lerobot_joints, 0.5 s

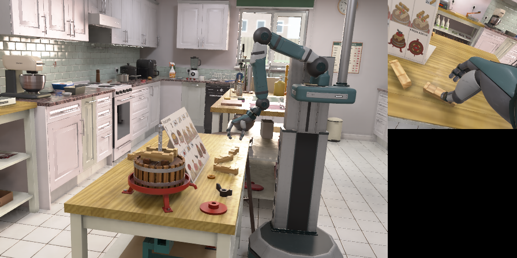R joints 81 59 132 -53 34, 158 -412 95, 36 -11 -93, -30 -95 0, 44, tips 15 18 125, 21 76 126, 4 77 125. Torso joints 811. Base. Camera 2042 -442 531, -97 -10 -21, -12 99 4
{"j1.pos": 80.8, "j2.pos": 58.9, "j3.pos": 131.9, "j4.pos": -53.1, "j5.pos": 34.4, "grip.pos": 46, "thumb_x.pos": 15.4, "thumb_y.pos": 17.8, "thumb_z.pos": 124.6, "index_x.pos": 21.1, "index_y.pos": 76.4, "index_z.pos": 125.6, "middle_x.pos": 3.7, "middle_y.pos": 76.7, "middle_z.pos": 125.1, "t1.pos": 810.8, "forward.pos": 0.0, "left.pos": 0.0, "turn_left.pos": 0.0}

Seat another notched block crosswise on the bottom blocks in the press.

{"j1.pos": 81.1, "j2.pos": 61.9, "j3.pos": 130.1, "j4.pos": -54.2, "j5.pos": 34.2, "grip.pos": 46, "thumb_x.pos": 15.5, "thumb_y.pos": 17.5, "thumb_z.pos": 124.7, "index_x.pos": 21.0, "index_y.pos": 75.8, "index_z.pos": 125.6, "middle_x.pos": 3.7, "middle_y.pos": 76.0, "middle_z.pos": 125.9, "t1.pos": 810.7, "forward.pos": 0.0, "left.pos": 0.0, "turn_left.pos": 0.0}
